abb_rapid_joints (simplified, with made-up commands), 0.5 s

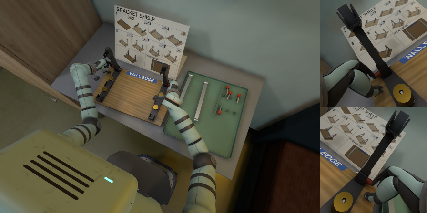R joints 50 9 -43 80 21 -69 79, 588 70 38, 23 28 -93, 96 9 26, 12, tips 13 22 104, 12 57 106, 5 36 63. L joints 31 13 47 89 60 -91 -2, 548 451 37, 27 -23 -94, -96 -9 -25, 13, tips 12 -22 105, 12 -58 105, 5 -37 62. Torso joints 235. Base. Camera 193 -114 833, 31 22 -92, 46 -89 -5
T_ROB_R: MoveAbsJ [50.4,8.5,-43.1,79.6,20.9,-68.8,78.9], v10, fine, tool0;
T_ROB_R: g_MoveTo 12.3;
T_ROB_R: Set_thumb [12.9,21.7,104.2];
T_ROB_R: Set_index [12.2,56.8,105.8];
T_ROB_R: Set_middle [5.1,36.3,62.6];
T_ROB_L: MoveAbsJ [30.8,12.9,47.4,88.6,59.7,-91.4,-2.5], v10, fine, tool0;
T_ROB_L: g_MoveTo 13.1;
T_ROB_L: Set_thumb [12.4,-21.9,104.5];
T_ROB_L: Set_index [12.1,-58.3,105.2];
T_ROB_L: Set_middle [5.5,-37.0,62.0];
Set_torso [234.6];
Set_base [0.0,0.0,0.0];

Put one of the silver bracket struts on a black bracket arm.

T_ROB_R: MoveAbsJ [44.9,24.7,-42.1,96.3,32.0,-69.3,73.2], v200, fine, tool0;
T_ROB_R: g_MoveTo 11.9;
T_ROB_R: Set_thumb [12.9,21.8,103.8];
T_ROB_R: Set_index [14.0,56.4,105.1];
T_ROB_R: Set_middle [4.9,36.3,62.7];
T_ROB_L: MoveAbsJ [33.6,18.8,47.3,91.4,66.3,-102.0,5.3], v150, fine, tool0;
T_ROB_L: g_MoveTo 12.0;
T_ROB_L: Set_thumb [12.0,-21.9,104.3];
T_ROB_L: Set_index [13.1,-56.9,105.4];
T_ROB_L: Set_middle [5.4,-36.9,62.0];
Set_base [0.0,-0.1,0.0];
